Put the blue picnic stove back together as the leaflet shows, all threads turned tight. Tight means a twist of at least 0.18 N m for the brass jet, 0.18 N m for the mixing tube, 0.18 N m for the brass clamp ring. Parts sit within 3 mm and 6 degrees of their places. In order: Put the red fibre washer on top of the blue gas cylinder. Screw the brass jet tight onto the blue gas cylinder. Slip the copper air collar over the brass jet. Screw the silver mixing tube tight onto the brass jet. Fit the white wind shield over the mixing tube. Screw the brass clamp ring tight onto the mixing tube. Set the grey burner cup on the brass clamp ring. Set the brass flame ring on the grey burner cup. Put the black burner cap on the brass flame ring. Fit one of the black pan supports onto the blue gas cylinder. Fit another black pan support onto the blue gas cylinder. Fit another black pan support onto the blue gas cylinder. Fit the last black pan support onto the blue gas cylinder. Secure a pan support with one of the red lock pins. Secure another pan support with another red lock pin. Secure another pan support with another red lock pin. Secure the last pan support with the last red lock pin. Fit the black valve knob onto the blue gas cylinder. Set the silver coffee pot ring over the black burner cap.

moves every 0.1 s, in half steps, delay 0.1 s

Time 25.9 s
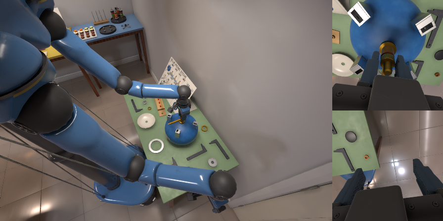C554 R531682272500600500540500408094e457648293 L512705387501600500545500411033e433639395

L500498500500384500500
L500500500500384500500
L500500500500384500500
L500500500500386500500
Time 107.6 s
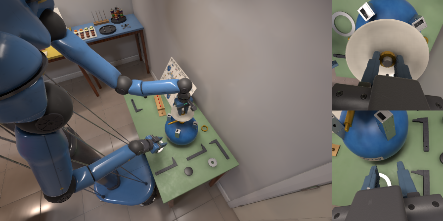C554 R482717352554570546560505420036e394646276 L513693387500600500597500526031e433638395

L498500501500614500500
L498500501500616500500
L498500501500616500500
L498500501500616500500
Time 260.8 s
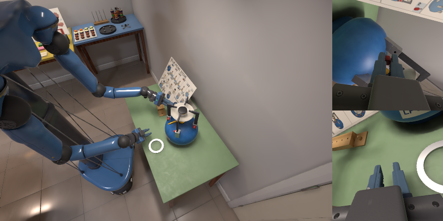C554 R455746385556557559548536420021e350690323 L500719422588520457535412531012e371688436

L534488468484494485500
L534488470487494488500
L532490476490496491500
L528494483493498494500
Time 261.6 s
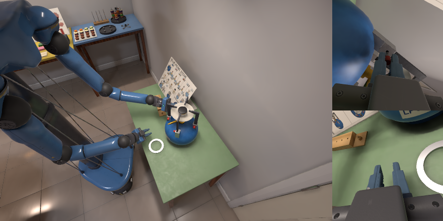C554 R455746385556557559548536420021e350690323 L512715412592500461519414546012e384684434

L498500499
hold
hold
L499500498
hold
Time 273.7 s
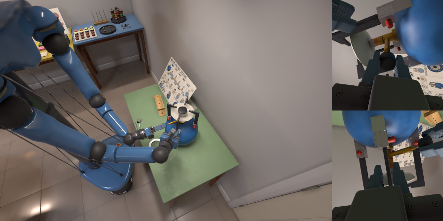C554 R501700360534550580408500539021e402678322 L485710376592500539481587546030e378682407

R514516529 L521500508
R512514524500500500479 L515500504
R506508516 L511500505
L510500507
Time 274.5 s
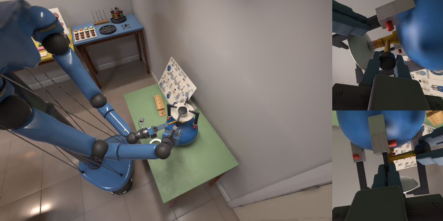C554 R504703366534550580408501539007e404677324 L489710377592499538481587546030e381680406

hold
L512500508
L518500509
R498502501 L520500510
R494502498 L524500511
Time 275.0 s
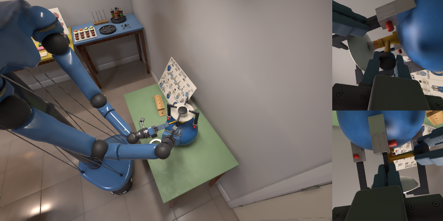C554 R504703366534549580408501539007e404677324 L490710377592499538481587547030e382680406

R490502497 L525500514
R487502496 L523500513
L519500512
L518500511
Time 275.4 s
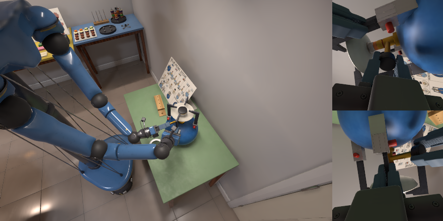C554 R503703366536548580408503539007e403678324 L492710378592499538481587546030e383680405

R494502500 L510500509
R499502502 L505500506
R501502502 L499500504
R501502502 L494500500
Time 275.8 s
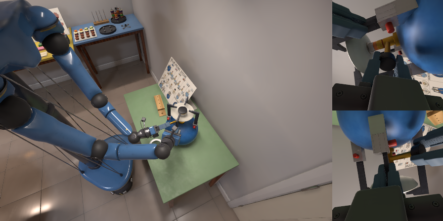C554 R503703366534549580408501539007e404678324 L492710378592499538481587546030e383680406

L492500500
hold
hold
R499502502500502500511 L494500500500500500511
hold
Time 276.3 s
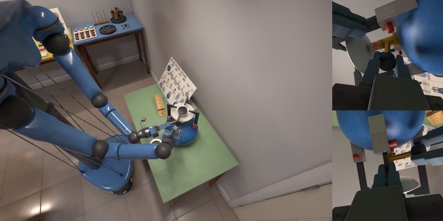C554 R504704366533550580408500538007e404677324 L492710378592500538481587546030e383680406

hold
hold
hold
hold
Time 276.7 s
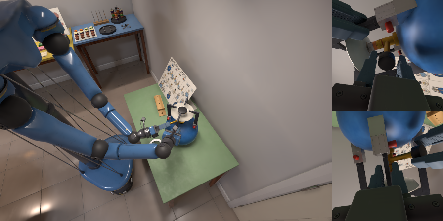C554 R504704366534550580408500539018e404678324 L491710378592500538481587546041e382680406

R499496496 L496498499
R496490486 L483500493
R489484474 L470500489
R484480468 L462494493500498500500
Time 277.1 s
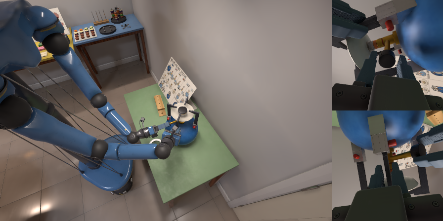C554 R503703365534550580408500539018e403678323 L489710377592500538481587546041e381681406

R478484469496498499500 L463490506502494499500
R463506477485496500500 L473480536504488495500
R448532487475492501500 L486472569505482491500
R432554497463486500500 L495466590505478491500
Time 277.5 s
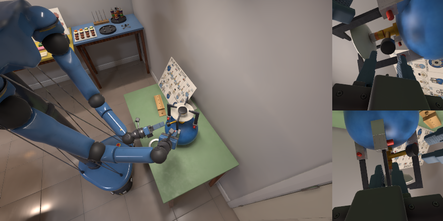C554 R498701358533554578408502538018e400680322 L482708380590498543480586547041e376683409

R424568503454482499512 L496464601503476490500
R424574503449480502500 L493466604501478490500
R426574504447478503500 L489470603501480490500
R428574504448474506500 L483476603500484492500
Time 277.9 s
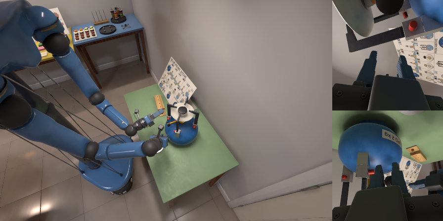C554 R482715358524577559404513523018e389685325 L481700401582491557479587545041e373686417

R430574505450472506500 L479484600498492493500
R434576506452472509500 L472502588495504496500
R436578506453472511500 L463518570495514503500
R440576506457474511500 L458540538497528510500
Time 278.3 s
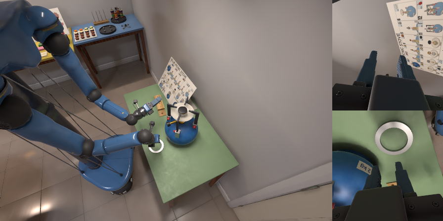C554 R467732359511595529401512498030e381687330 L476697423578488561480589542041e363689427

R446574505464478510500 L456556508497536516500
R466558503475484507500 L461550491500530515500
R485538500486490504500 L474536488501520511500
R496520499495496503500 L490520491502510507500
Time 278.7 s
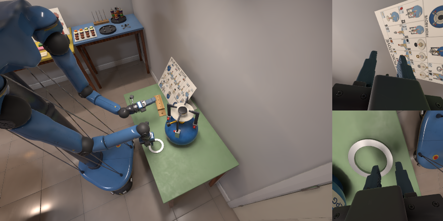C554 R455748360502600503402502479030e379687333 L467707427590497543481587545041e345690438

R500506500
R500500500500500500500
hold
R499500502
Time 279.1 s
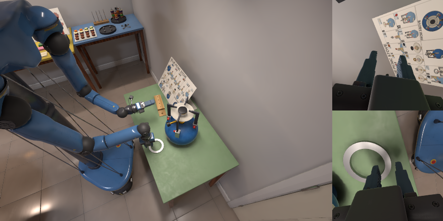C554 R455751360500600501403500477030e379687334 L466710426592500538481586546041e342689439

R499510502
R501522502
R502534501 L500500500
R500538500
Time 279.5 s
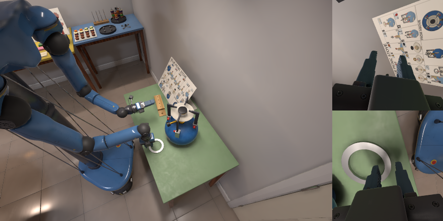C554 R455753360500600501403500477030e380687334 L465710426592500539481586546041e342689439

R500532500
R499520502
R499510502
hold
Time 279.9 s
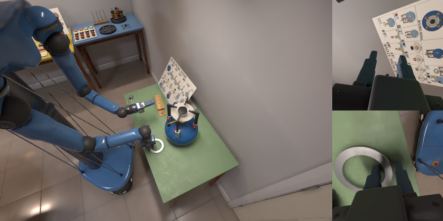C554 R455760360500600501403500477030e381687334 L465710426592500539481586546041e342689439

hold
R501498498500500500470
hold
hold
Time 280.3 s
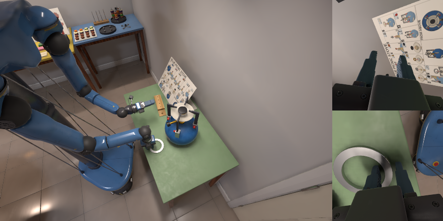C554 R455761360500600501403500477030e381687334 L465710426592500539481586546041e342689439

hold
hold
hold
hold
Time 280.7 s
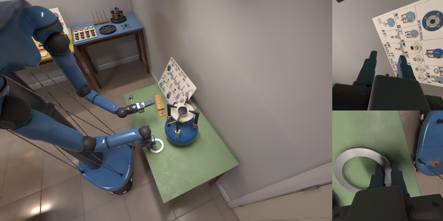C554 R455760360500600501403500477016e381687334 L465710426592500539481586546041e342689439

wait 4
R501500502
hold
hold
R500500500
R500496500
R500482500
